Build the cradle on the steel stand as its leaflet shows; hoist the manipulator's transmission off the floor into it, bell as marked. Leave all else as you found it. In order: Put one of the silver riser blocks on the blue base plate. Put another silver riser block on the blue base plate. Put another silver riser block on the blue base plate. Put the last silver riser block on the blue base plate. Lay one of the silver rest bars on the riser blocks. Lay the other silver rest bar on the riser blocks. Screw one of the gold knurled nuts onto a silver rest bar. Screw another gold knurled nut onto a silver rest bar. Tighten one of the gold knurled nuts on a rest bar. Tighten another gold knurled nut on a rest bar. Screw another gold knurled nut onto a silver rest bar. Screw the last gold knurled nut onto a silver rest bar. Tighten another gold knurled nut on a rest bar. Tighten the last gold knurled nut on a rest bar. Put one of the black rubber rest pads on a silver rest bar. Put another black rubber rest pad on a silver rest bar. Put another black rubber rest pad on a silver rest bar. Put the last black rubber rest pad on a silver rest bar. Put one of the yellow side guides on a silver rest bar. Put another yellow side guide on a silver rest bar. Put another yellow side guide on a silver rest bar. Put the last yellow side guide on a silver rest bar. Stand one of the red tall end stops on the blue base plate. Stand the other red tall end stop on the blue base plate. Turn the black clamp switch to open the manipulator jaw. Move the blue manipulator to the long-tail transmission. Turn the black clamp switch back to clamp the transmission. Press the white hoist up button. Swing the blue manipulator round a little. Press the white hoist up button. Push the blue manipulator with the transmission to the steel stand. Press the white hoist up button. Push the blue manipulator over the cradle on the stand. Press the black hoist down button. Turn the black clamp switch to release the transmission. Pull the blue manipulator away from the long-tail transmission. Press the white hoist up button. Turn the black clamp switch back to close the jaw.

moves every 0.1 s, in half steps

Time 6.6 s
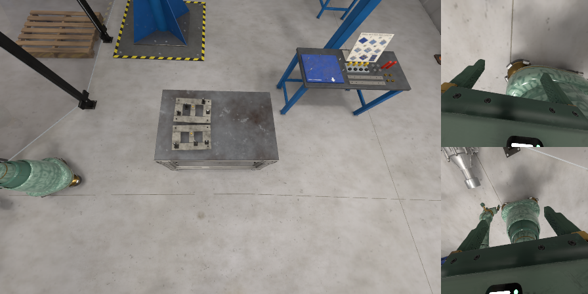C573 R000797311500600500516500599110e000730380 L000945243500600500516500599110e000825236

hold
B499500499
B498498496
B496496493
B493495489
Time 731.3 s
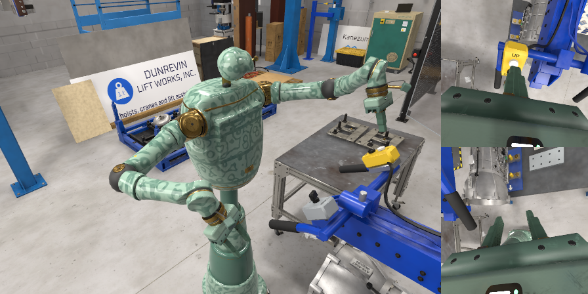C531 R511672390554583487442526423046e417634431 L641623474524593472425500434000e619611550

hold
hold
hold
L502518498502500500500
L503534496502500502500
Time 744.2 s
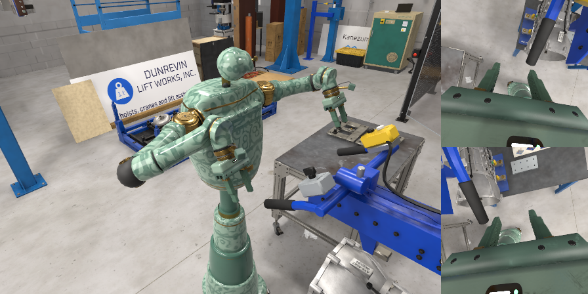C531 R513642414534588466429500430055e429624424 L627643527534588466429500430055e619624611

done
